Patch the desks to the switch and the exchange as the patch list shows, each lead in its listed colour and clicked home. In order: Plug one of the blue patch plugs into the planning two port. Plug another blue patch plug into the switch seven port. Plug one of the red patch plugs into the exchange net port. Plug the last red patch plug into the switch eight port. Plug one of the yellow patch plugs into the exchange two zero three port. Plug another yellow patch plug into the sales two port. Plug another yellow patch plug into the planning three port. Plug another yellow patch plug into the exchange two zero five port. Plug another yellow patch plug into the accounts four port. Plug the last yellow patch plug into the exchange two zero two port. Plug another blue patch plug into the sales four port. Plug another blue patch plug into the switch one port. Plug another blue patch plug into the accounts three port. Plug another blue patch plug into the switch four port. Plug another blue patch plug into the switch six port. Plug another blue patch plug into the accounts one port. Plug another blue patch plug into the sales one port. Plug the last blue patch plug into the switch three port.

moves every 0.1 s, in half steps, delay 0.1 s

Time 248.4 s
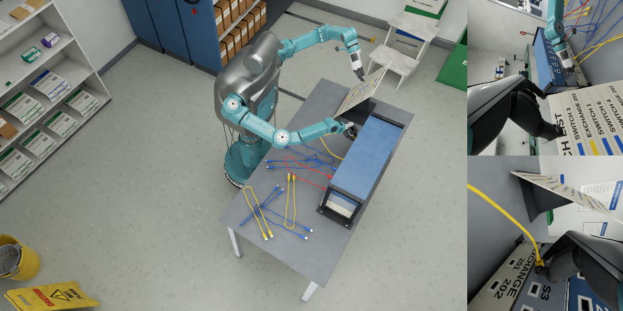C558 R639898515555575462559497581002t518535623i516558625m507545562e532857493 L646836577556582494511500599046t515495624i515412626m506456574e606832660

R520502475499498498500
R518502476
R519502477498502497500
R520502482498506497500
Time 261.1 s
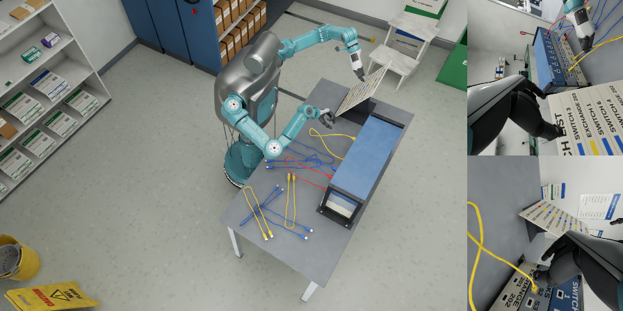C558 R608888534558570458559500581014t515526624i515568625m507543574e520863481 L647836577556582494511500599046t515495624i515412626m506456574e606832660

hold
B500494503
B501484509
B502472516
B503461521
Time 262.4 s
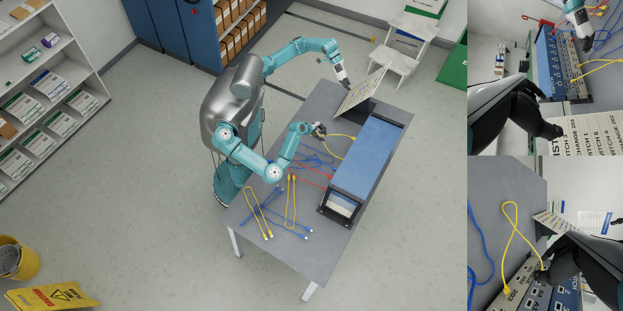C558 R592888511566570471540500591014t515526624i515568625m507543574e517863438 L621836560556582506490500600046t515495624i515412626m506456574e562832632

B504453526
B503462521
B502472515
B501483509
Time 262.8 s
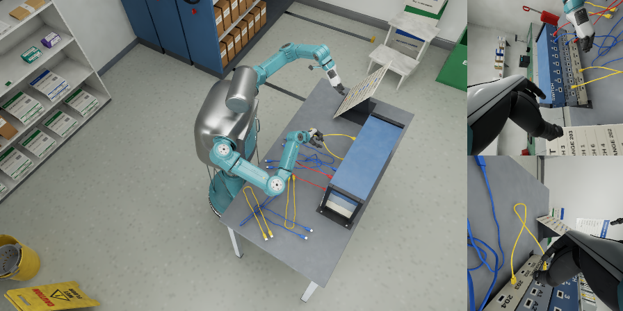C558 R588888501568570476533500594014t515526624i515568625m507543574e518863425 L613836553556582510483500599046t515495624i515412626m506456574e550832622

hold
hold
hold
hold
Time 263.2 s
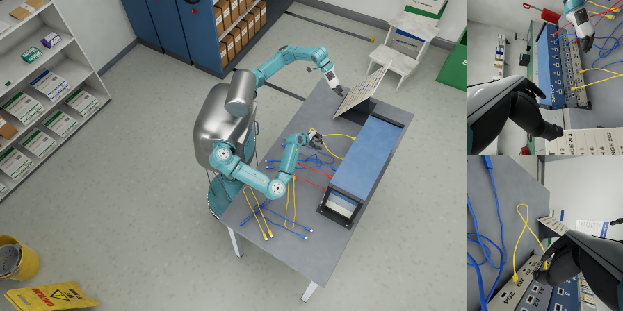C558 R588888501568570477532500595014t515526624i515568625m507543574e519863424 L612836553556582510482500598046t515495624i515412626m506456574e549832621

hold
hold
hold
R489492493500494500500
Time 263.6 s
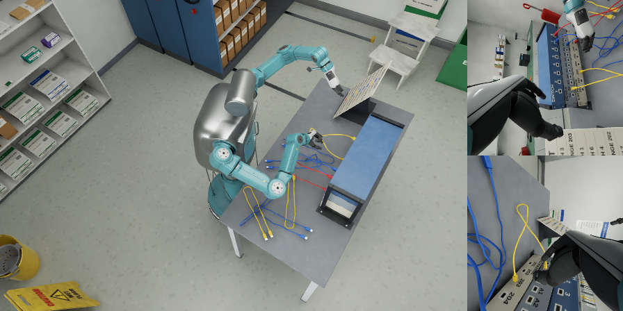C558 R588888500568570477532500595014t515526624i515568625m507543574e519863424 L612836553556582510482500598046t515495624i515412626m506456574e549832621

R477484483501486502500
R474480478501476502500
R475480480499470503500
R472478479500466504500
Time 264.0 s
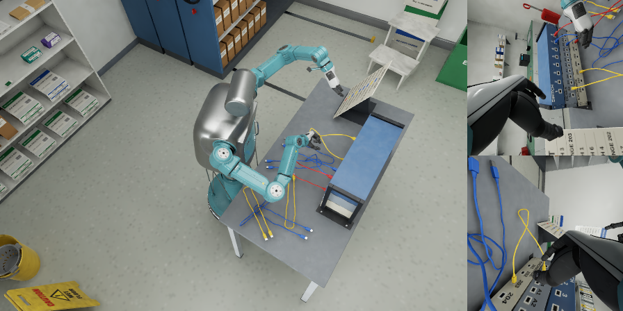C558 R583885497570570486520500598014t515526624i515568625m507543574e515859415 L612836552556582510482500598046t515495624i515412626m506456574e549832621

R468478477500464504500
R466476473500462504500
R466476473500462504500
R468480472500462504500
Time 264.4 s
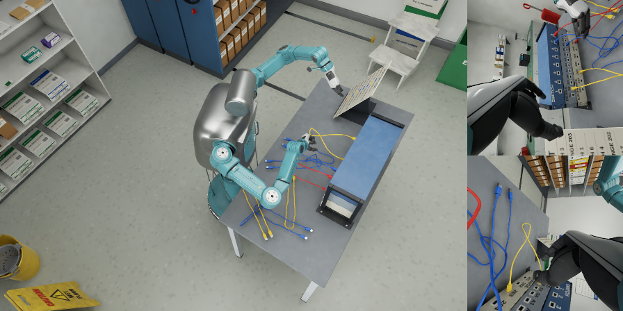C558 R576880493569572504494500600014t515526624i515568625m507543574e510850405 L612836552556582510482500598046t515495624i515412626m506456574e549832621

R469486474500462504500
R470492476500462504500
R471496477499462503500
R471502477498462504500
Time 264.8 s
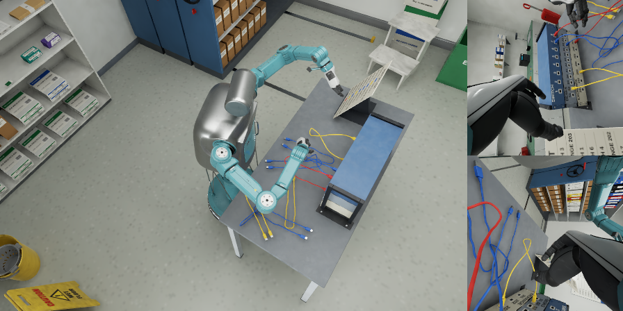C558 R569877488564573523467500594014t515526624i515568625m507543574e506848399 L612836552556582510482500598046t515495624i515412626m506456574e549832621

R473508476498464504500
R473516476498464504500
R473520476498462504500
R471526477498462504500e498510501
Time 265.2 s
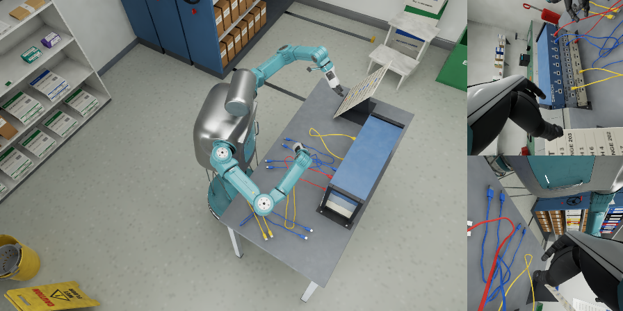C558 R563880484554575538443500582014t515526624i515568625m507543574e503851398 L612836552556582510482500598046t515495624i515412626m506456574e549832621

R472530479498462504500e499508503
R471536477498462504500
R471540477497462502500
R471548477497462502500
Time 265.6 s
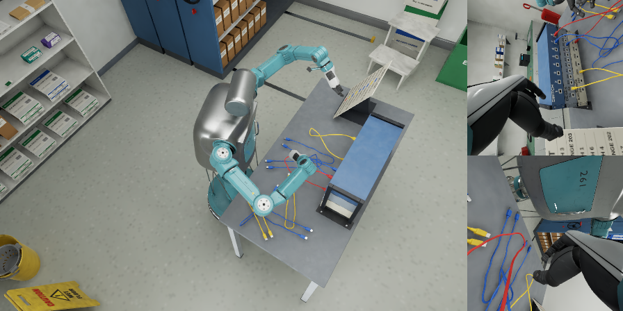C558 R556886480540577550422500563014t515526624i515568625m507543574e503854399 L612836552556582510482500598046t515495624i515412626m506456574e549832621

R472552479497464502500
R475554480497464502500
R475554480497464502500
R477554483497464502500
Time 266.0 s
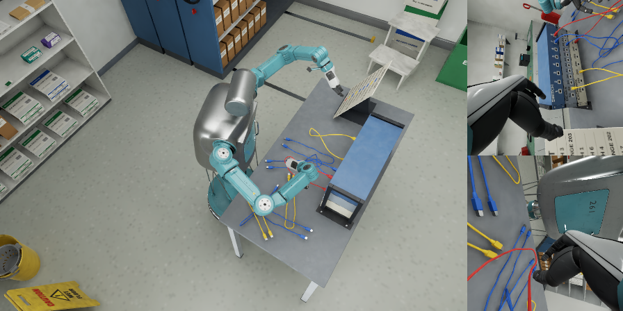C558 R550897476525578557408500540014t515526624i515568625m507543574e504858402 L612836552556582510482500598046t515495624i515412626m506456574e549832621

R480556486496466500500e515510519
R484556488496472500500
R487554489497476499500
R491554492497486499500
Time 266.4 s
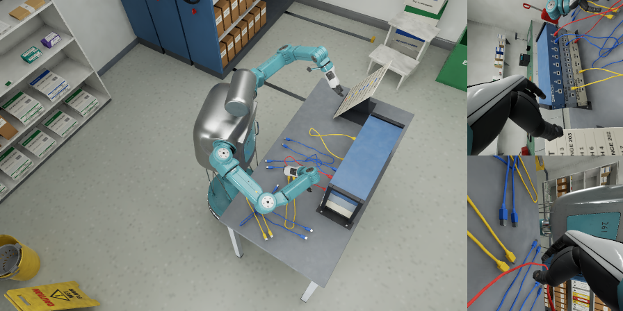C558 R545909473510579560402500517014t515526624i515568625m507543574e507862406 L612836552556582510482500598046t515495624i515412626m506456574e549832621

R494550497
R497532499
R500512500500500500500
hold
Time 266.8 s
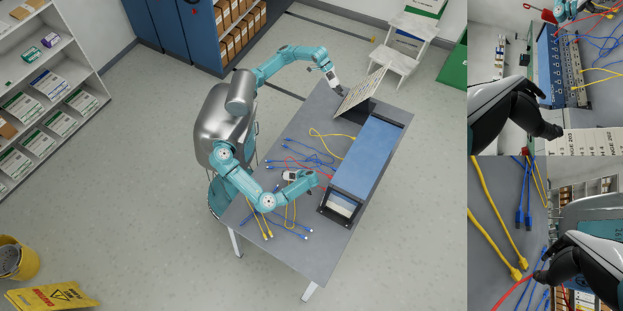C558 R544917472508580560401500513014t515526624i515568625m507543574e506865408 L612836552556582510482500598046t515495624i515412626m506456574e549832621

hold
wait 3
R502498499
hold
hold
